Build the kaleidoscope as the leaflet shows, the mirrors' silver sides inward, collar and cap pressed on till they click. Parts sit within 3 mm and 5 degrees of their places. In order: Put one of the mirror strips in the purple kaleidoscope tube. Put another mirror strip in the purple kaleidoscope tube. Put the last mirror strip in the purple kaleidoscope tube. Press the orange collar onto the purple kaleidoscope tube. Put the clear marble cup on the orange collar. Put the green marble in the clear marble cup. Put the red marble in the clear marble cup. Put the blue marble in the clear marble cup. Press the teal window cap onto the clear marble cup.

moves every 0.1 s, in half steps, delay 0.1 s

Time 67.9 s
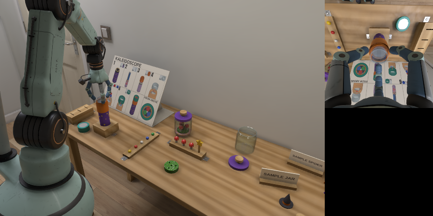C531 R421641513500600500460500592056t500464647i532518646m469517647e414526444

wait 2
R500474500t500512500i490494500m511494500
R508450500i489494500
R542454489t500512500i489494500m510494500
R578476482t500503499i494496498m505497498
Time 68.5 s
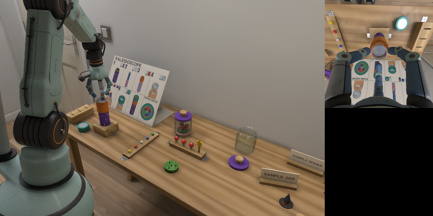C531 R421635513500600500460500592041t500472647i525515647m475514647e414525441

R601504478t500502500i497498500m502499500
R611528476t500504499i495497498m506497498
R613540476t500499500i501500500m499501500
R615542474t500504499i495497498m505497498
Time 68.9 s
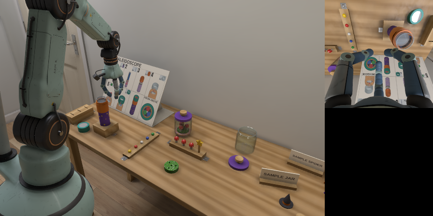C531 R441635508499600500460500592029t500477646i519511646m481511646e418525439

R613546473t500499501i502501501m498501501
R609552474
R599566476
R584582481
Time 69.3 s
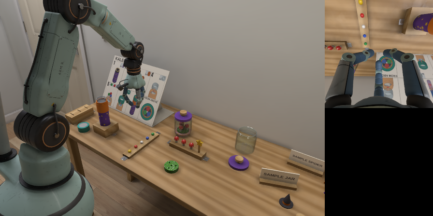C531 R466645502499600500460499592027t500478647i518511646m482511646e428530445

R562596485
R539598492
R520582496
R507554498
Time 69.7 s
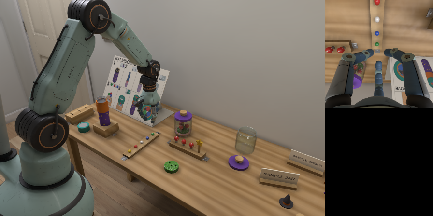C531 R480664499499600500460500592029t500478647i520511647m481511646e440539453

R501528499
R499510499
hold
hold
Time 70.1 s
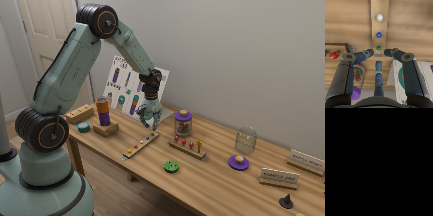C531 R481671498500600500460500592029t500478647i520511647m481511646e443543456

hold
R500524500
R499544499
R499548499
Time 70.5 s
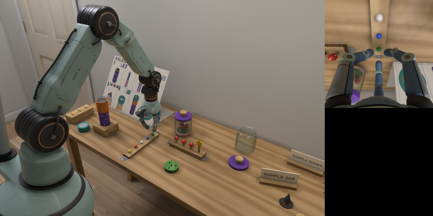C531 R480675498500600500460500592029t500478647i520511647m481511646e444544457

R500540500
R500524500
hold
hold
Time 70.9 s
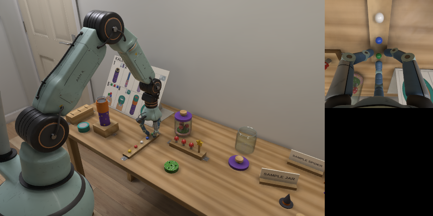C531 R480682498500600500460500592029t500478647i520511647m481511646e447549460

R500500500
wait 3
Rt500506500i496498500m504498500
hold
Rt500506500i496498500m504498500
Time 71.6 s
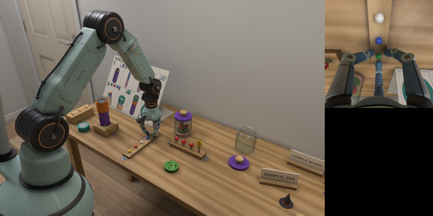C531 R480682498500600500460500592025t500480647i518511647m482511647e447549460

Rt500506500i496497500m504497500
Rt500506500i496497500m504497500
Rt500506500i496497500m504497500
Rt500500499i495498500m505498500
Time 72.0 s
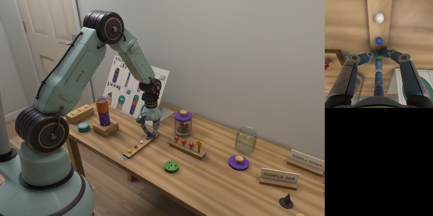C531 R480682498500600500460500592014t500487647i514508647m486508647e447549460

Ri495498500m501500500
Rt500503498i499500499m502499499
Rt500508498i495498497m506497497
Rm506496497
